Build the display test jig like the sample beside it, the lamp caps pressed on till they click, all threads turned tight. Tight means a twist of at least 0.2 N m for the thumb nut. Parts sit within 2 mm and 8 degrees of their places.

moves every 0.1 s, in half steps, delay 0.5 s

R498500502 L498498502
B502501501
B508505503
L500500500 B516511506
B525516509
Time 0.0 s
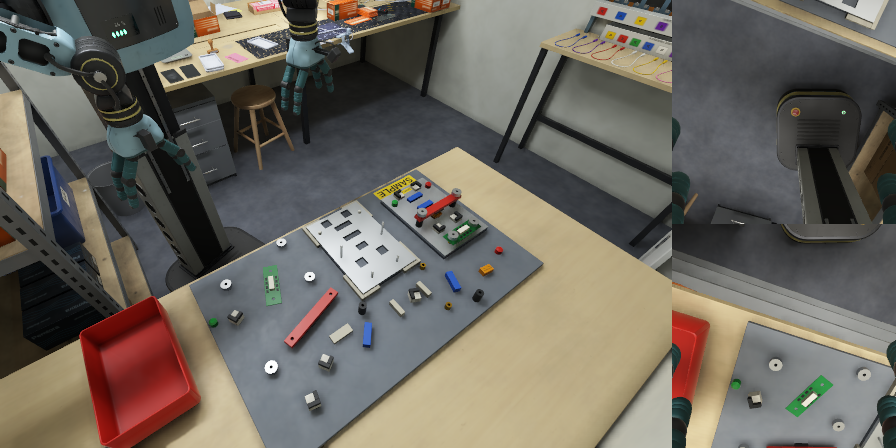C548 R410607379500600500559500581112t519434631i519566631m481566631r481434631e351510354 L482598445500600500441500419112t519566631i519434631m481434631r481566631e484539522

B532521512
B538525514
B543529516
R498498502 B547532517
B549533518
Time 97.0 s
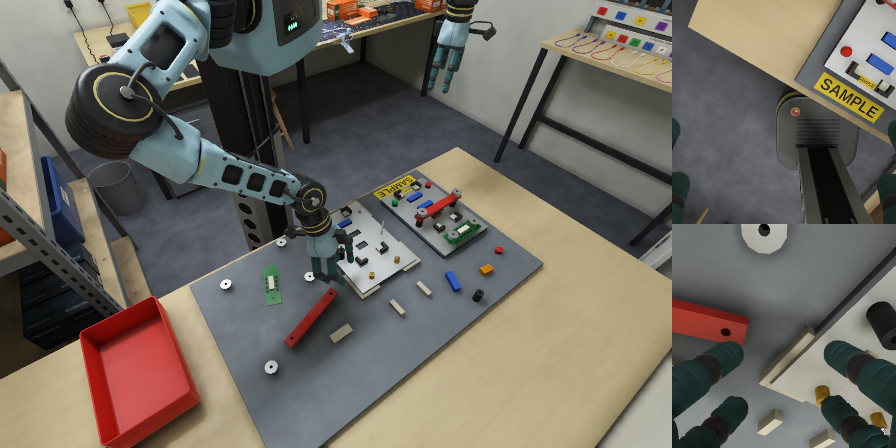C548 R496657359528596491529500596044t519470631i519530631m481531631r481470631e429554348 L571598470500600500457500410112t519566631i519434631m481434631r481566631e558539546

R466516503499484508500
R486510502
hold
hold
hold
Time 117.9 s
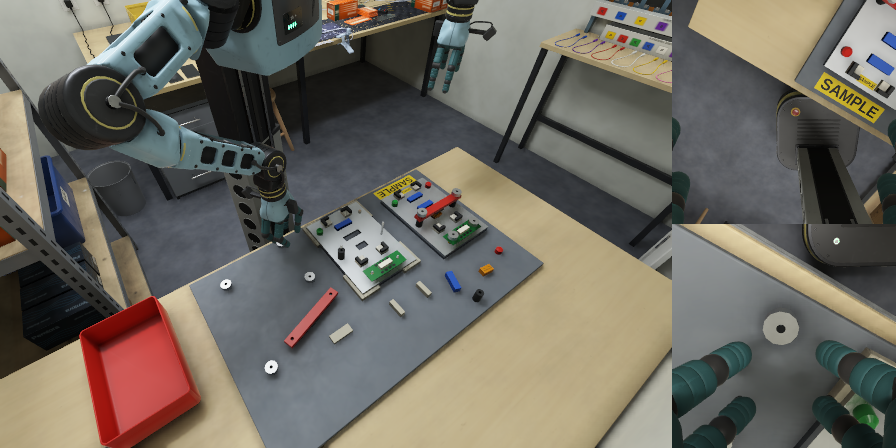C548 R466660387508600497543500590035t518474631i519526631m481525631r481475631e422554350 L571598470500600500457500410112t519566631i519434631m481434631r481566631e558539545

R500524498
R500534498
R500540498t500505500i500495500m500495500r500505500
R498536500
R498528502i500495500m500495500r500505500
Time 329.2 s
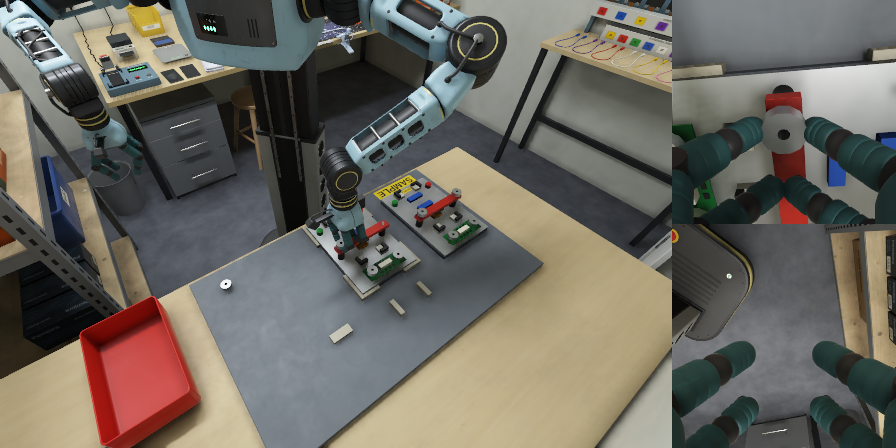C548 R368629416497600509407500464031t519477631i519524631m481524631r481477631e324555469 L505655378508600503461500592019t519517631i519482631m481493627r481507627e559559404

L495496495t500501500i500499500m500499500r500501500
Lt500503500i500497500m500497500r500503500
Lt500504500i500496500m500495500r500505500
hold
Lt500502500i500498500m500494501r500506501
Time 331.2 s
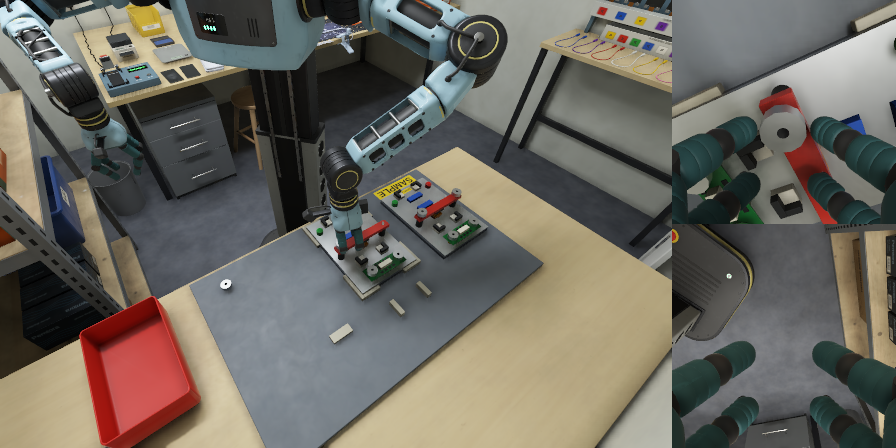C548 R368629416497600509407500464031t519477631i519524631m481524631r481477631e324555469 L505654377508600502474500596029t519522631i519477631m481478631r481523631e559559403

L480500501500360500500
L479500497500360500500
L481500495500360500500
L482500491500360500500
L486500488500360500500
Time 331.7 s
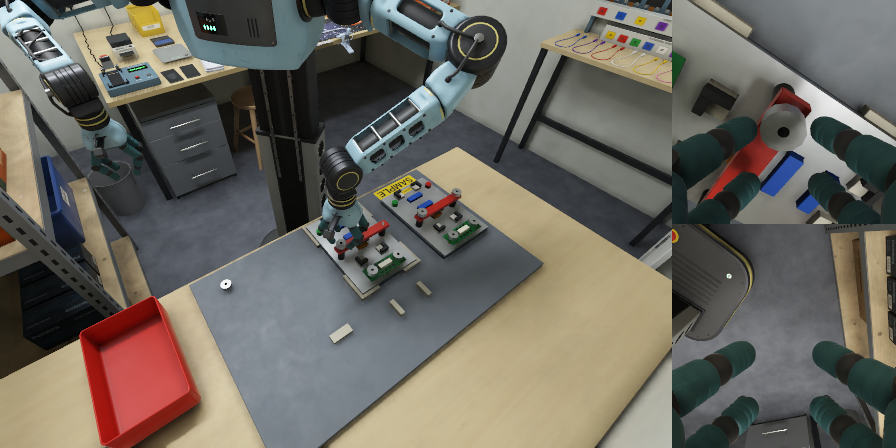C548 R368629416497600509407500464031t519477631i519524631m481524631r481477631e324555469 L502654380503600508404500528029t519522631i519477631m481478631r481523631e559559404

L489498483498358500500e500500500
L493498483498358500500
L497498482498360500500
L501500484500360500500
L507500483500360500500
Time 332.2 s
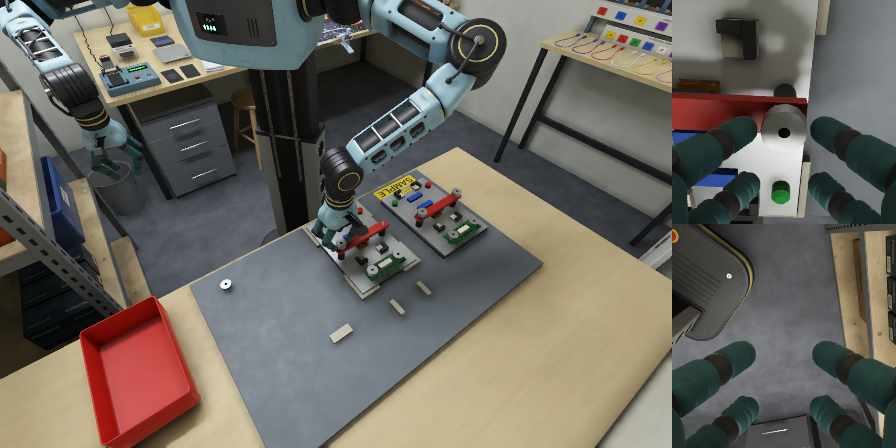C548 R368629416497600509407500464031t519477631i519524631m481524631r481477631e324555469 L498655379494600507426500433029t519522631i519477631m481478631r481523631e560560405

L509500482500358500500
L510500486500384500500t500495500i500506500m500504500r500496500
L507500493500426500500
L502500502500490500500m500504500r500496500
L495500509500556500500t499500500i500504500m500504500r500496500
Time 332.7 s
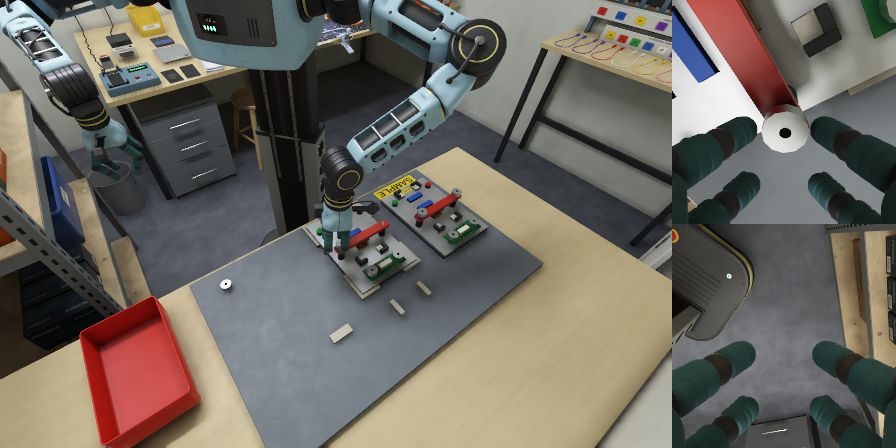C548 R368629416497600509407500464031t519477631i519524631m481524631r481477631e324555469 L497654375492600498519500402029t519522631i519477631m481478631r481523631e560561406

L490500516500606500500t500498500i500504499m500502500r500498500e496492490
L491500520500630500500t500495498i500509497m500506498r500494498
L495500521500638502500t500491497i500513495m500510496r500490496
L499500522500640502500t500490497i500514495m500511496r500489496
L501500522500640500500t500490497i500514495
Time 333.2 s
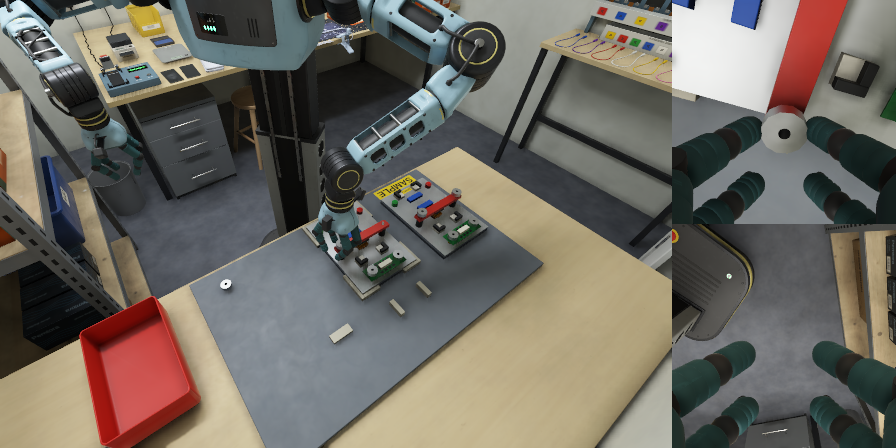C548 R368629416497600509407500464031t519477631i519524631m481524631r481477631e324555469 L498655372495600494577500436022t519519631i519481632m481481631r481520631e560562407

L505500521500642500500
L509498521500642500500
L513498518500642502500
L517498516500640500500
L518500511502640500500
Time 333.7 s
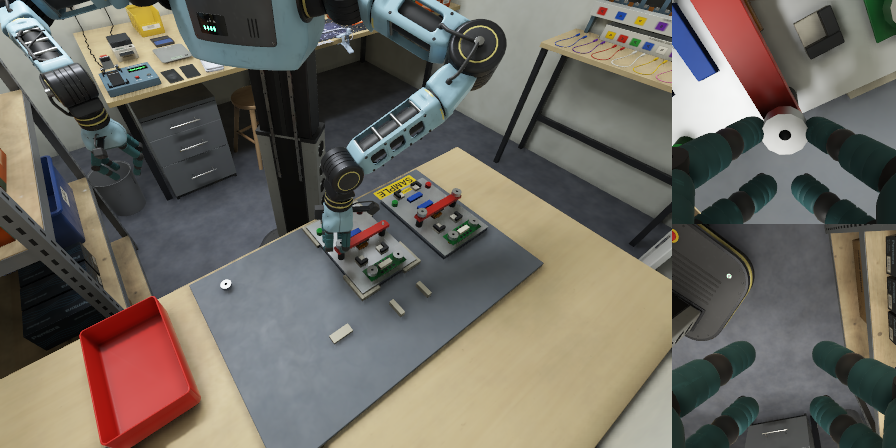C548 R368629416497600509407500464031t519477631i519524631m481524631r481477631e324555469 L497655376491600500502500400020t519518631i519482631m481490628r481511628e560561405

L519500507502640500500
L521500503502642500500e496492490
L520498499500642500500
L519498495500642500500
L517500491500640500500
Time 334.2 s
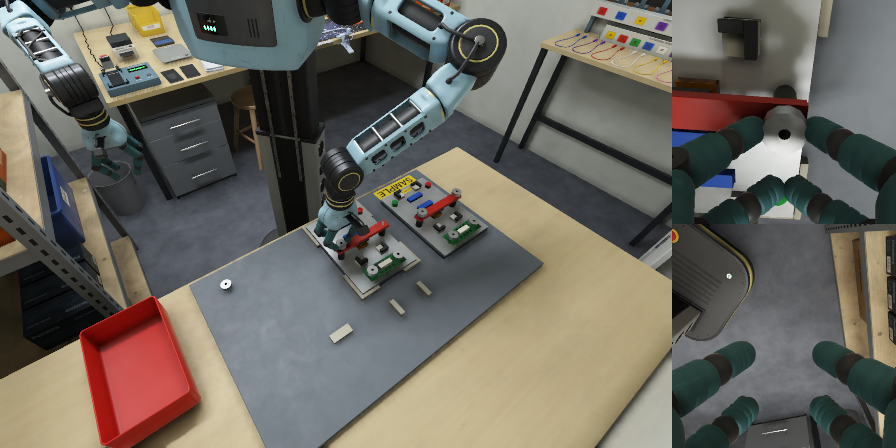C548 R369629416497600509407500464031t519477631i519524631m481524631r481477631e324555469 L499655380495600507415500447019t519518631i519482631m481493627r481507627e560560405

L516500487500640500500
L512500486502640500500
L509498482502640500500
L503498481502640500500
L501500482500642500500e497492492
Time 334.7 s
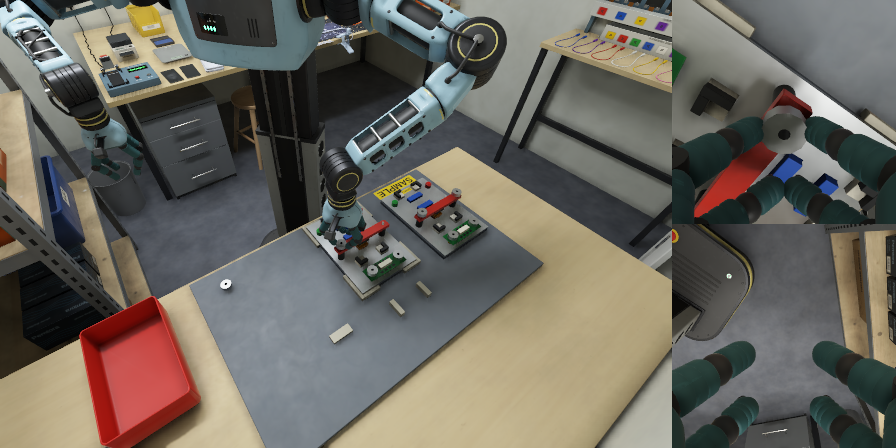C548 R368629416497600509407500464031t519477631i519524631m481524631r481477631e324555469 L503655380504600507410500545019t519518631i519482631m481493627r481507627e559559404

L495500483500642500500
L491500483500642500500
L492498487500616500500t500495499i500508498m500501500r500499500
L495496493500572500500t501500500i500499500m500499500r500501500
L500496502500508500500t500502500i500498500m500498500r500502500
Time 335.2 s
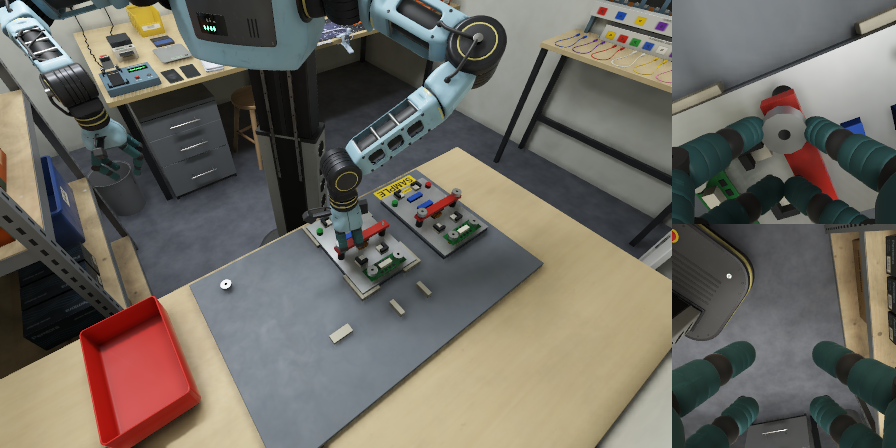C548 R368629416497600509407500464031t519477631i519524631m481524631r481477631e324555469 L506655376509600501491500600019t519518631i519482631m481493627r481507627e559559403

L506498509500442500500t500504499i500496499m500496500r500504500
L508498515500396500500t499504499i500496499m500495500r500505500
L509500519500372500500t500503500i500497500m500495501r500505501
L505498521498362500500t500501500m500492502r500508502
L504500524500360500500t500500501m500491503r500508503
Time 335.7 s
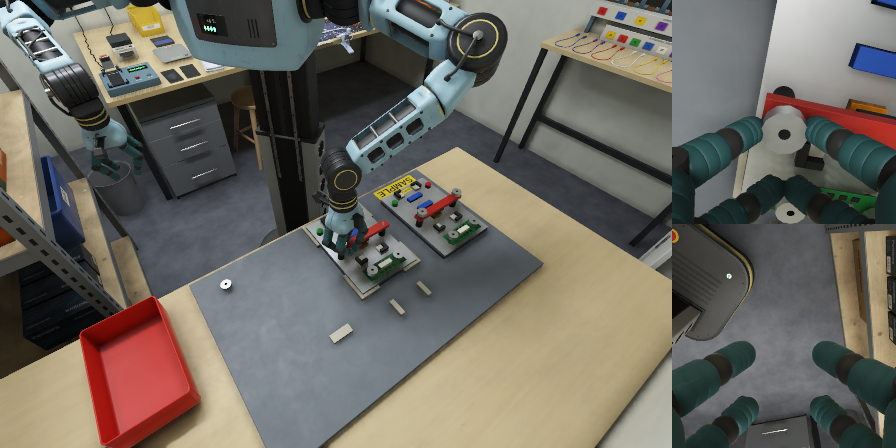C548 R368629416497600509407500464031t519477631i519524631m481524631r481477631e324555469 L504655373506600494571500570021t519518631i519482632m481493627r481508627e559557402

L498500523500360500500m500492503r500508503e498504500
L493500521500360498500m500494502e497500496
L489498520500360498500i500501500r500504501
L486498516500360498500
L484498515498358500500
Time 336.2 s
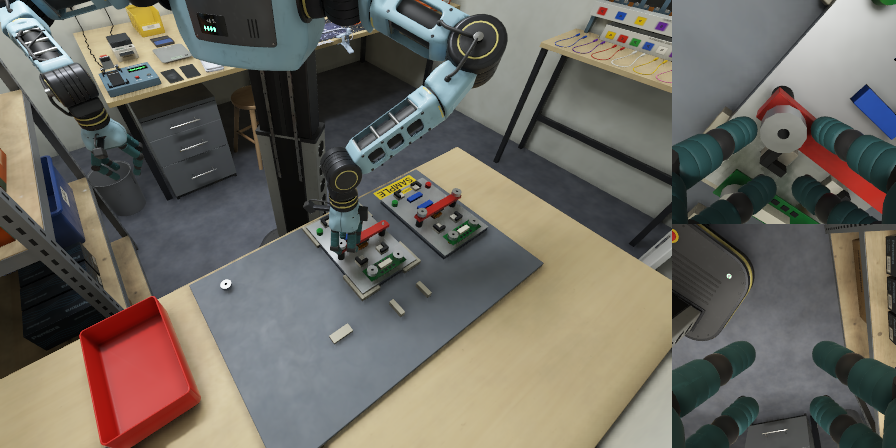C548 R368629416497600509407500464031t519477631i519524631m481524631r481477631e324555469 L505655375508600499514500599030t519523631i519477631m481487628r481514628e559558403

L483500511498358500500m500499500
L481500507498360500500
L480500501500360500500
L479500497500360500500
L481498493500360500500
